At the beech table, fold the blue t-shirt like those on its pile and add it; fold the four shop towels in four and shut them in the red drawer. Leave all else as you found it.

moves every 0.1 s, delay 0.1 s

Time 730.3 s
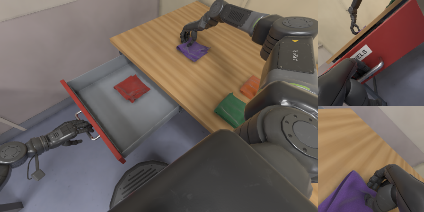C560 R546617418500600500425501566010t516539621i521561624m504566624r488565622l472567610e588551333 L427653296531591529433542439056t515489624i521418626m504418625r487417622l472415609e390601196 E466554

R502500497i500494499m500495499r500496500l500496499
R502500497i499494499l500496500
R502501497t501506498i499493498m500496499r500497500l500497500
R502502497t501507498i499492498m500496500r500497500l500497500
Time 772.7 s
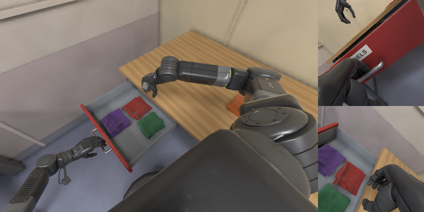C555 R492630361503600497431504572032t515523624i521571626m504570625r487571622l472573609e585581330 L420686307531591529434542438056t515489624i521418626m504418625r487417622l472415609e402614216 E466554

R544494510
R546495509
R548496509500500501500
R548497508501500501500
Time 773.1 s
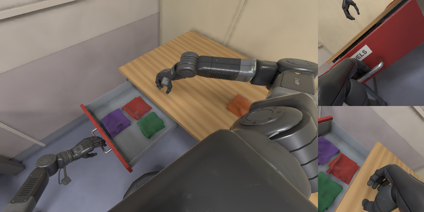C555 R509628366502600498431503572032t515523624i521570625m504570625r487571622l472573609e599568324 L420685307531591529434542438056t515489624i521418626m504418625r487417622l472415609e401614216 E466554

R548497507
R549497506501500500500
R548498505
R546498503500500501500e509463482
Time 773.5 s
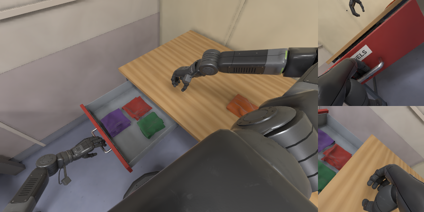C555 R529627369501600499430501572032t515523624i521570625m504570625r487571622l472573609e608550316 L420685307531591529433542438056t515489624i521418626m504418625r487417622l472415609e401614216 E466554

R545499502500500501500e507468483
R545499502
R546500501
R547502499
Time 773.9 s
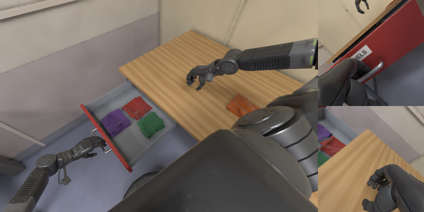C555 R547627371499600500430500572032t515523624i521570625m504570625r487571622l472573609e611536309 L420685307531591529433542438056t515489624i521418626m504418625r487417622l472415609e401614216 E466554

R548501499
R548502497
R547503495
R548504494
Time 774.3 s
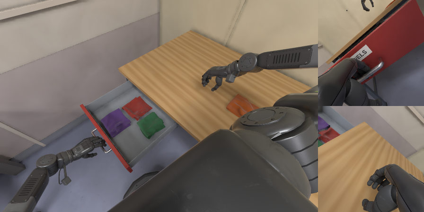C555 R567628370499600500431500572032t515523624i521570625m504570625r487571622l472573609e615533301 L420686307531591529433542438056t515489624i521418626m504418625r487417622l472415609e401615216 E466554

R545505494
R544507494500500499500
R539507493
R534507493
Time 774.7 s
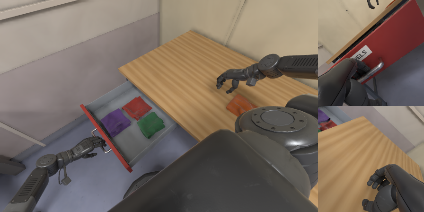C555 R586631368499600500431500572032t515523624i521570625m504570625r487571622l472573609e620537292 L420685307531591529433542438056t515489624i521418626m504418625r487417622l472415609e401615216 E466554

R528507493
R523508494
R518510495e503513493
R513514496e503517494
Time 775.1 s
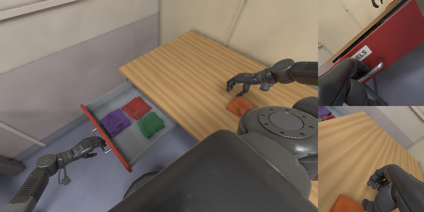C555 R599634365499600500431500572032t515523624i521570625m504570625r487571622l472573609e621541288 L419685307531591529433542438056t515489624i521418626m504418625r487417622l472415609e401615216 E466554

R509516496
R507514497
R504511498
R502507499e501510497
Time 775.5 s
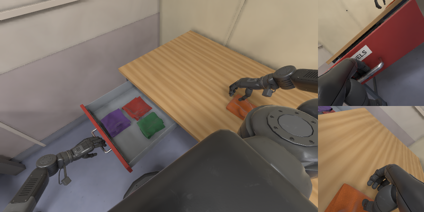C555 R603641364499600499431500572032t515523624i521570625m504570625r487571622l472573609e622547287 L419686307531591529433542438056t515489624i521418626m504418625r487417622l472415609e401615216 E466554

hold
R500500499
hold
R499499500
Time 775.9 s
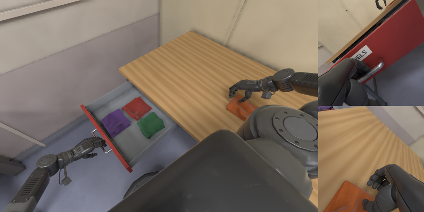C555 R604643363500600500431500572032t515523624i521570625m504570625r487571622l472573609e622550286 L419686307531591529433542439056t515489624i521418626m504418625r487417622l472415609e401615216 E466554

hold
R499500501
R498505501500499499500
R497511502
R497513502
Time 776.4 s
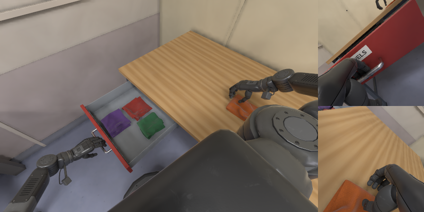C555 R604644363500600499430500572032t515523624i521570625m504570625r487571622l472573609e622550286 L419686307531591529433542438056t515489624i521418626m504418625r487417622l472415609e401615216 E466554

R498512502
R499509501
R499506500
hold
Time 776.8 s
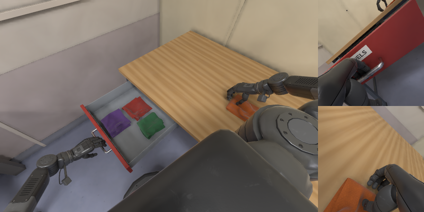C555 R604649364500600499430501571032t515523624i521570625m504570625r487571622l472573609e621553289 L419686307531591529433542438056t515489624i521418626m504418625r487417622l472415609e401615216 E466554

hold
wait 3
R498499499
hold
hold
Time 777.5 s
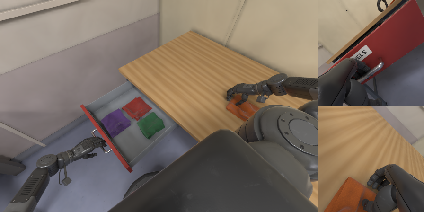C555 R604650364500600499430501571032t515523624i521570625m504570625r487571622l472573609e621554289 L419686307531591529433542438056t515489624i521418626m504418625r487417622l472415609e401615216 E466554

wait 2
R499500500
R499502500t500500501
R499502501
R499503500
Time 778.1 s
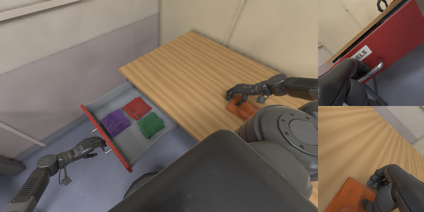C555 R604651364500600500430501572032t515523624i521570625m504570625r487571622l472573609e621554289 L419686307531591529433542439056t515489624i521418626m504418625r487417622l472415609e401615216 E466554

R499503500t501501500
R499502500
hold
R499501500501500500500t500503500r500495500l500496500
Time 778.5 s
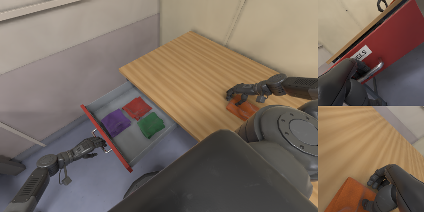C555 R604651364501600499430501572032t515523625i521570625m504570625r487571622l472573609e622554290 L420686307531591529433542439056t515489624i521418626m504418625r487417622l472415609e402615217 E466554

R499501499t500508499i500497500m500499500r500494500l500495500
R500501498t500504500m500497500r500497500l500497500
Rt500507499m500498500r500497500l500497500
R500501499t500501500r500499500l500499500
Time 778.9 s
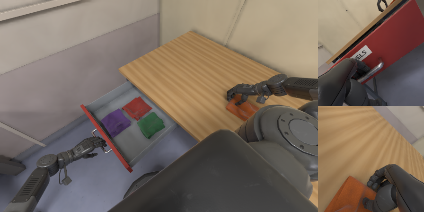C555 R604651364501600500430501572027t515527624i521568625m504569625r487567622l472569609e622554289 L420686307531591529433542439056t515489624i521418626m504418625r487417622l472415609e401615217 E466554

Rt500502500i500499500r500497500l501497500
R500501499t501511497i500495499m500497499r500497500
R500501498t502519494i499491497m500495498l500498500
R500501498t502522493i499489497m500494498l500498500
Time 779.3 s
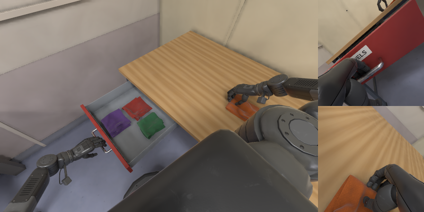C555 R605651363501600500430501572019t515532623i521564625m504567625r487564622l473566609e622554289 L420686307531591529433542439056t515489624i521418626m504418625r487417622l472415609e401615217 E466554

Rt502515495r500499500
R500500499i500495499m500496500r500498500l500498500
R501500498i500494499r500497500l500498500
R501501498t501506498m500496500l500497500
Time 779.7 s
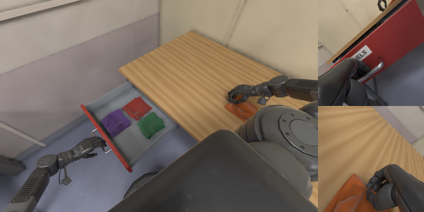C555 R605651363501600500430500572000t517545619i520559623m504562624r487562622l472564609e622554288 L419686307531591529433542439056t515489624i521418626m504418625r487417622l472415609e401615216 E466554

Rt501507498i500493498r500497500l500497500
R501501498t501508497i500492498m500497499l500497500
R501502498m500497499r500497500
R501502498t500508497i500491498l500498500
